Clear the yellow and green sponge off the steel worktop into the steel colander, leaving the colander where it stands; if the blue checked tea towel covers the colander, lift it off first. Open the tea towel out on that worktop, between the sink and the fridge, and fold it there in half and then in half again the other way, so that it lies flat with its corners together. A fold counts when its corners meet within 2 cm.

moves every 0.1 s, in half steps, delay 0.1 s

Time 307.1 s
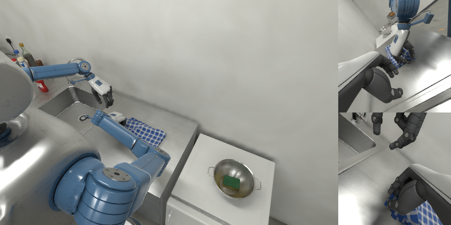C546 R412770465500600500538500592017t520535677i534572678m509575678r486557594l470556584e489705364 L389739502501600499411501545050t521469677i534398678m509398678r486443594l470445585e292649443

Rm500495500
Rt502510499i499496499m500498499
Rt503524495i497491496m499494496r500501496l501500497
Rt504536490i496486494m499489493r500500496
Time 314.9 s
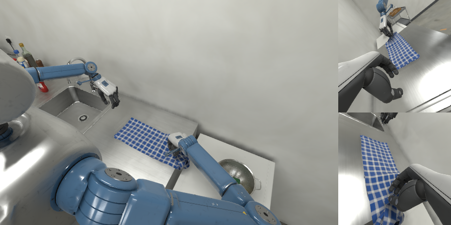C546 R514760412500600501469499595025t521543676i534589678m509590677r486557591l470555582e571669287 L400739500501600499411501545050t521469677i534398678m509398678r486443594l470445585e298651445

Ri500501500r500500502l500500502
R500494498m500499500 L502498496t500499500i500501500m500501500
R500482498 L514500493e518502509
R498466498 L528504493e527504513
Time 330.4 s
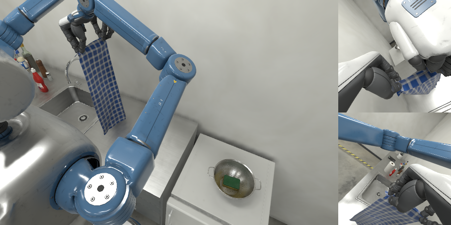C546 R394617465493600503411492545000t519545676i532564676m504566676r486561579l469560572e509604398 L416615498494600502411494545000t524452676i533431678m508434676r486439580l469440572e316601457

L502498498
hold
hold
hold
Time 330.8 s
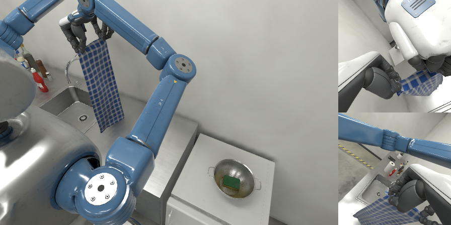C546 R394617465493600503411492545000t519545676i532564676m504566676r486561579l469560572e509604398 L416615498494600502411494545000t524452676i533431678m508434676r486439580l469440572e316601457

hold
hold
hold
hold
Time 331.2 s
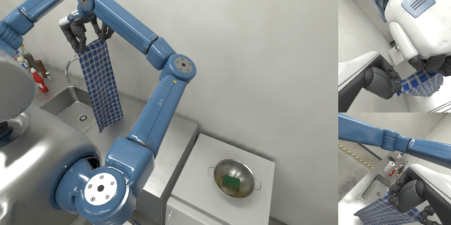C546 R394617465493600503411492545000t519545676i532564676m504566676r486561579l469560572e509604398 L416615498494600502411494545000t524452676i533431678m508434676r486439580l469440572e316601457

hold
hold
hold
hold
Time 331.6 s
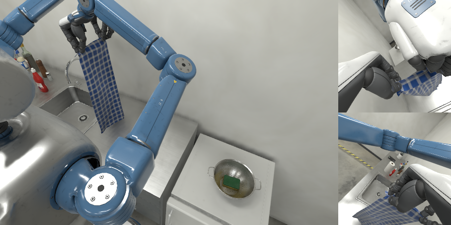C546 R394617465493600503411492545000t519545676i532564676m504566676r486561579l469560572e509604398 L416615498494600502411494545000t524452676i533431678m508434676r486439580l469440572e316601457

hold
hold
hold
hold
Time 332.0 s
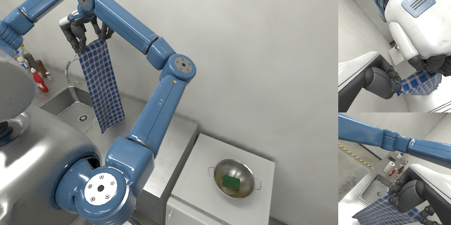C546 R394617465493600503411492545000t519545676i532564676m504566676r486561579l469560572e509604398 L416615498494600502411494545000t524452676i533431678m508434676r486439580l469440572e316601457

hold
hold
hold
hold
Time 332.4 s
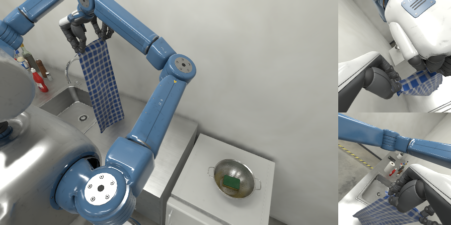C546 R394617465493600503411492545000t519545676i532564676m504566676r486561579l469560572e509604398 L416615498494600502411494545000t524452676i533431678m508434676r486439580l469440572e316601457

hold
hold
hold
hold
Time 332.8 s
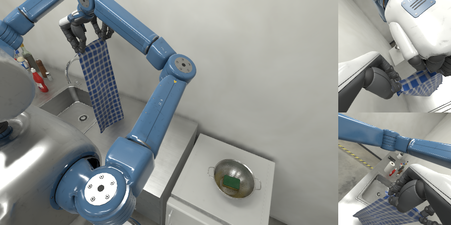C546 R394617465493600503411492545000t519545676i532564676m504566676r486561579l469560572e509604398 L416615498494600502411494545000t524452676i533431678m508434676r486439580l469440572e316601457

hold
hold
hold
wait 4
R482498501e484490505 L488498507
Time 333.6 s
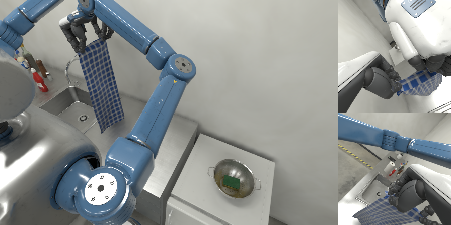C546 R394617465493600503411492545000t519545676i532564676m504566676r486561579l469560572e509604398 L416615498494600502411494545000t524452676i533431678m508434676r486439580l469440572e316601457

R462500510502500502500e476470505 L469500517502500502500
R441502521502500504500e464454506 L445502529504500504500
R425504528502500506500e450450508 L430504535504500506500
R418504534504502508500e440444509 L422504540504500506500
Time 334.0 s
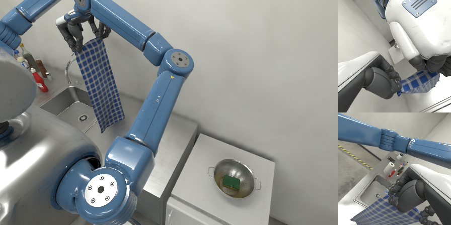C546 R387618469492600504411491544000t519545676i532564676m504566676r486561579l469560572e505597398 L410616502493600503411492545000t525452676i533431678m508434676r486439580l469440572e313601456

R416502534504502510500e438440505 L422504542504500506500
R419502532506502510500e432440503 L424504540504500508500
R421502532506502510500e426448502 L426504538504500508500
R423506532506502510500e418470508 L428506537504502508500
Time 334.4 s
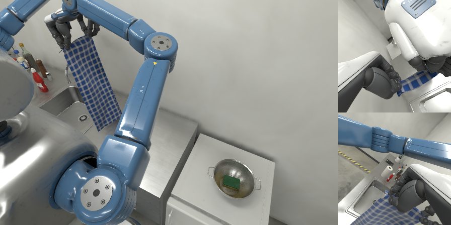C546 R369619477488599505411487544000t519545676i532564676m504566676r486561579l469560572e492583399 L392617511489599505411488545000t525452676i533431678m508434676r486439580l469440572e307601454

R424508534506502510500e417504516 L428510539506502508500
R429520529506502508500e427530519 L436520535506500508500
R441532523504502508500e441540519 L445530529504500508500
R459542512504500506500e459540516 L463542520
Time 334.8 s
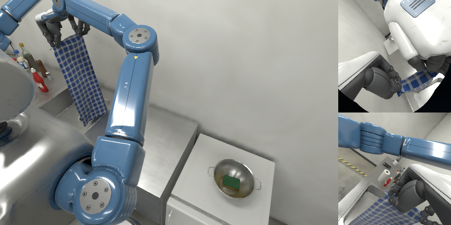C546 R354621486483598508412481544000t519545676i532564676m504566676r486561579l469560572e477581401 L376620519485599508412483544000t525452676i533431678m508434676r486439580l469440572e303602452

R476550505 L482550511
R490554496 L496554502
R500556492 L506554496
R511554485 L516552489
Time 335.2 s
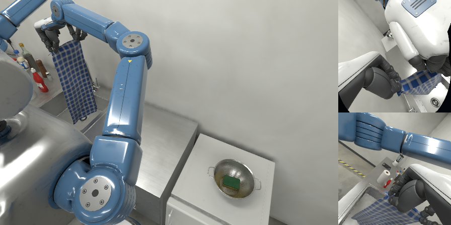C546 R348632489481598509413479544000t519545676i532564676m504566676r486561579l469560572e472587403 L370631522482598508412481544000t525452676i533431678m508434676r486439580l469440572e299606451

R523546479500502500500 L527546485
R541532472500500498500 L543530478500500496500
R552516465498500496500 L557514471e514508507
R558506461 L565504467500502494500e518504509
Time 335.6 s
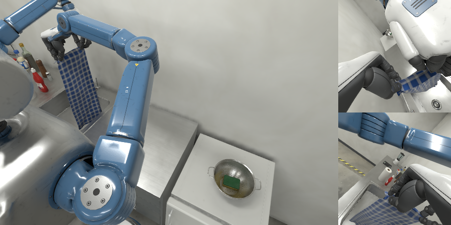C546 R354642486482598509413480544000t519545676i532564676m504566676r486561579l469560572e483590403 L376641519483598508412482544000t525452676i533431678m508434676r486439580l469440572e298610451

R560500461498500496500 L566498465e520504509
R560500461496500496500 L564498465498500494500
R558500463496500496500 L563498467498500494500
R556504463496500494500 L563500469498500494500
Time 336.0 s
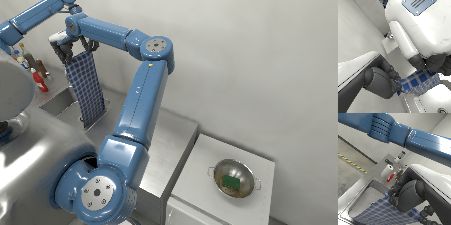C546 R366643480484598509412482545000t519545676i532564676m504566676r486561579l469560572e493588400 L388642513485599507412484545000t525452676i533431678m508434676r486439580l469440572e300611452

R558506463496500494500 L563502467498500494500
R562506461496500494500e543498484 L566504465498500492500e525506515
R564506461494500492500e543496482 L568504463498500492500
R566506459494500492500e539498484 L570502463498500490500
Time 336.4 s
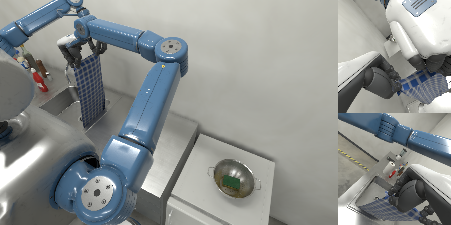C546 R379644473488599507412486545000t519545676i532564676m504566676r486561579l469560572e505587396 L401643506489599505411488545000t525452676i533431678m508434676r486439580l469440572e304612454

R566508459494500490500e543498480 L570506463498502490500
R566512459494500490500e541500480 L570510463496502490500
R564514461494500490500e541506480 L570510465496500490500
R566516461494498492500e541508480 L568512465496500490500
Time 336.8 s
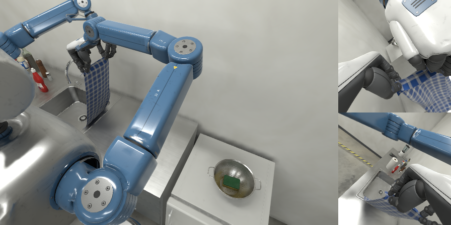C546 R393646465493600504411492546000t519545676i532564676m504566676r486561579l469560572e516584390 L416644498494600502411494546000t525452676i533431678m508434676r486439580l469440572e308613456

R564518461496498492500 L568514465498500490500
R564520461496500494500 L568518465
R566522461 L568520463500500496500
R566526461e551522472 L568524463500500496500
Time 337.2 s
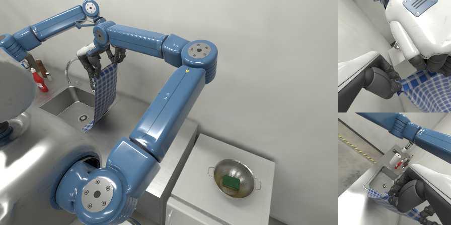C546 R407650458498600501411498545000t519545676i532564676m504566676r486561579l469560572e527584384 L430648492499600500411499545000t525452676i533431678m508434676r486439580l469440572e314616458

R566530461498500498500e549520470 L568528465
R562530463e549522468 L566530465
R558530465e549528468 L563528467
R549526470e539526474 L551524472
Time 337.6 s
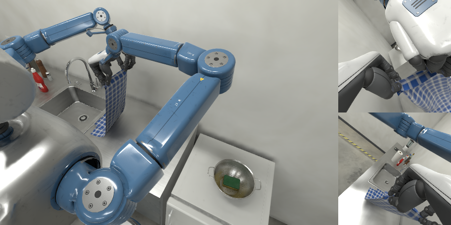C546 R421656451499600501411499545000t519545676i532564676m504566676r486561579l469560572e539587376 L444654484500600499411500545000t525452676i533431678m508434676r486439580l469440572e322619460

R535520476 L537518478
R517510485 L519508487
hold
hold
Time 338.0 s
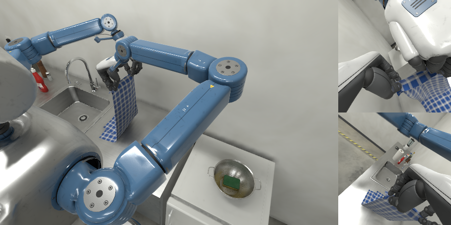C546 R429660447499600500411499545000t519545676i532564676m504566676r486561579l469560572e546590371 L452658480500600499411501545000t525452676i533431678m508434676r486439580l469440572e326621461

hold
hold
hold
L504498498
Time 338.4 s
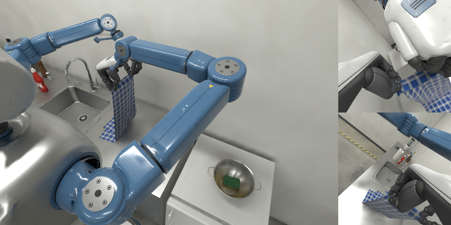C546 R429660447499600500411499545000t519545676i532564676m504566676r486561579l469560572e546590371 L452658480501600499411501545000t525452676i533431678m508434676r486439580l469440572e326621461

hold
hold
hold
hold
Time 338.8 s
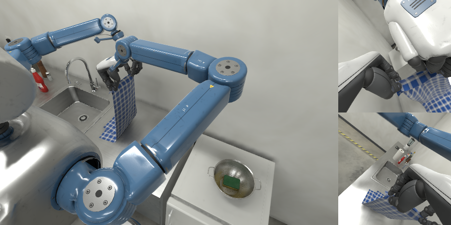C546 R429660447499600500411499545000t519545676i532564676m504566676r486561579l469560572e546590371 L452658480501600499411501545000t525452676i533431678m508434676r486439580l469440572e326621461

hold
R500500494
hold
hold
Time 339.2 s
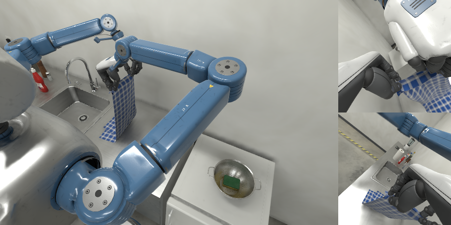C546 R429661447499600500411499545000t519545676i532564676m504566676r486561579l469560572e546590371 L452658480501600499411501545000t525452676i533431678m508434676r486439580l469440572e326621461

hold
hold
hold
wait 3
R506482490 L508480494
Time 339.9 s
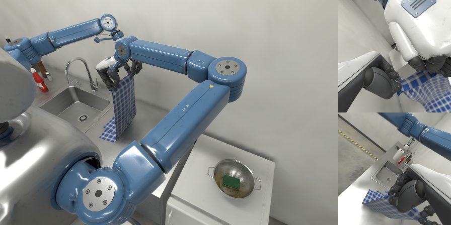C546 R429661447499600500411499545000t519545676i532564676m504566676r486561579l469560572e546590371 L452658480501600499411501545000t525452676i533431678m508434676r486439580l469440572e326621461

R511462483500502500500 L515460487
R519436475e513476477 L525434479502502500500e534468506
R525420469500502500500e517470471 L531418473e542458508
R528406467e518468467 L535406468502502500500e548456508
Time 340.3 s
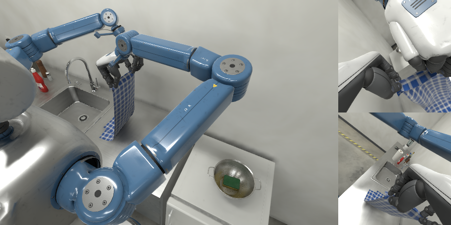C546 R432651445499600500411499546000t519545676i532564676m504566676r486561579l469560572e548587368 L455649478501600499411501546000t525452676i533431678m508434676r486439580l469440572e329617462

R532406464500502500500e518470465 L536404466500504500500e552456506
R536410462e520474461 L542408466
R542416460498504500500e526478455 L548414462
R552428453e530484449 L560426455502502500500
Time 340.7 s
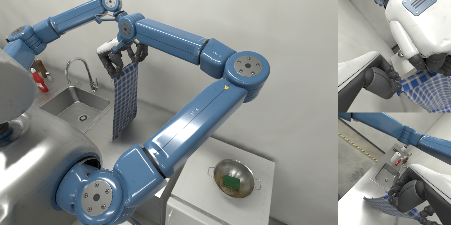C546 R439632438499600501412499547000t519545676i532564676m504566676r486561579l469560572e552579359 L463630471501600499412501547000t525452676i533431678m508434676r486439580l469440572e337607463

R562438447498504500500e537492440 L570436449502504500500
R571454441e543502434 L577452442
R577466438498504500500e545510430 L583464438502504500500
R581480436e545520426 L585480436
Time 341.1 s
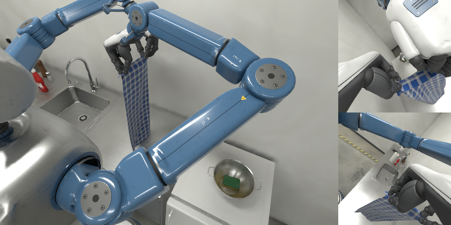C546 R453621428499600501413498549000t519545676i532564676m504566676r486561579l469560572e561576345 L477618460500600499413501549000t525452676i533431678m508434676r486439580l469440572e351599463

R581490436e544528424 L587488438500504498500
R579494438498502498500e540526422 L585494440
R579494440498504498500e536526420 L585494440502502498500
R577496438e534530418 L583496438502502498500
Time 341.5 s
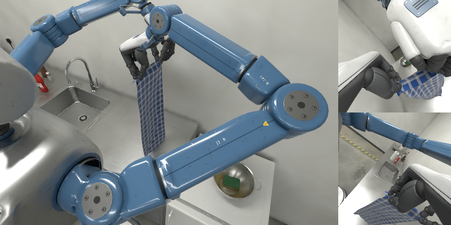C546 R471619415499600502414498551000t519545676i532564676m504566676r486561579l469560572e571580327 L496616447500600499414500551000t525452676i533431678m508434676r486439580l469440572e368595461

R577494438496504500500e530532418 L583494438502504496500
R577496438e524532421 L583494438
R579496438498504498500e518530421 L581494440502502498500
R577496440e516532421 L581496440502502498500
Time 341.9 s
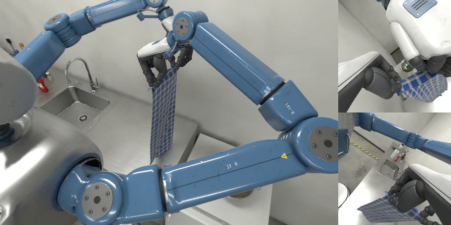C546 R488618403498600501415498553000t519545676i532564676m504566676r486561579l469560572e577586307 L514615434500600499415500553000t525452676i533431678m508434676r486439580l469440572e385591457

R577494440498502498500e512532423 L581494440500504496500
R577498440496504498500e508532424 L581498440
R573504444e506532424 L577504444502502498500
R562516453498502498500 L566518453502502498500
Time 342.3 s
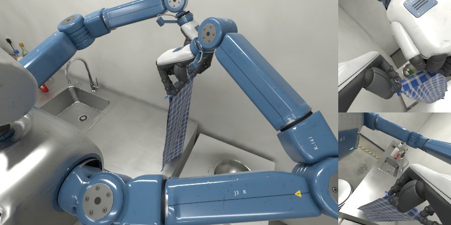C546 R506618391499600501416498555000t519546676i532564676m504566676r486561579l469560572e580593288 L532615421500600499416501555000t525452676i533431678m508434676r486439580l469440572e403589449

R546530464498502498500 L548530464
R529542477 L529542477
R515548487 L515546487e518516493
R504552494 L506552496e510512498
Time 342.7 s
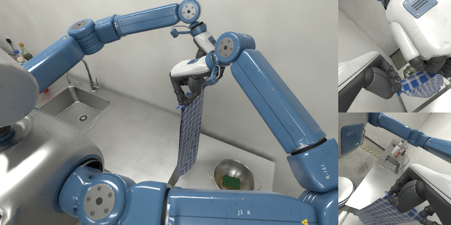C546 R516625384499600501417498556000t519546676i532564676m504565676r486561579l469560572e581600276 L542622414500600499417500556000t525452676i533431678m508434676r486439580l469440572e414591444

R500554494 L500552500
R498548496 L498548500
R498538496 L498538498
R498522496 L498520500
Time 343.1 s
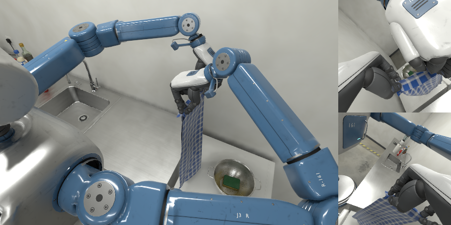C546 R516635383499600500417499555000t519546676i532564676m504565676r486561579l469560572e581604272 L543633413500600499417501555000t525452676i533431678m508434676r486439580l469440572e413595445

hold
hold
L494498500
hold
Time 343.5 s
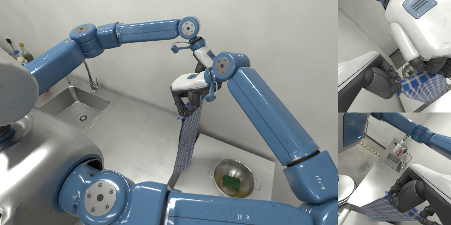C546 R516637383499600500417499555000t519546676i532564676m504566676r486561579l469560572e581605271 L543635413500600499417501555000t525452676i533431678m508434676r486439580l469440572e413596445

hold
hold
hold
hold
